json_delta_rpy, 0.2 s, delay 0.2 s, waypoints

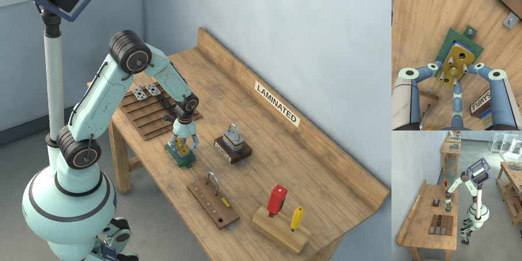R 374 86 51, 0 0 -100, 97 24 0, 49, tips 0 -39 146, 25 16 146, -24 16 146. Base. Camera -16 -995 1317, 26 65 -71, 94 -33 5

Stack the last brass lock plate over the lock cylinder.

{"arm": {"position": {"x": -0.2, "y": -0.2, "z": -0.4}, "rotation": {"roll": 0.4, "pitch": 0.2, "yaw": -0.2}, "grip": 0.46, "thumb": {"thumb_x": 0.0, "thumb_y": -11.0, "thumb_z": 1.0}, "index": {"index_x": 6.2, "index_y": 4.1, "index_z": 2.0}, "middle": {"middle_x": -7.0, "middle_y": 4.0, "middle_z": 2.0}}, "base": {"forward": -0.5, "left": -0.4, "turn_left": 0.0}}
